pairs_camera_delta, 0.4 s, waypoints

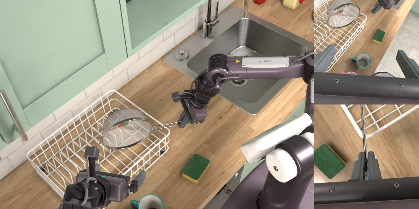R 86 66 1437, -36 61 70, -33 -79 52, 5. L -94 167 1004, 29 -14 95, 96 11 -27, 110. Camera 1301, -5 -64 -76

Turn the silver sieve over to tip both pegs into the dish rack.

R: position x=+1 y=-3 z=+6 rotation rx=+16.9 ry=-10.3 rz=-1.0 grip=-5 | L: position x=+0 y=+0 z=+0 rotation rx=+0.1 ry=+0.0 rz=+0.0
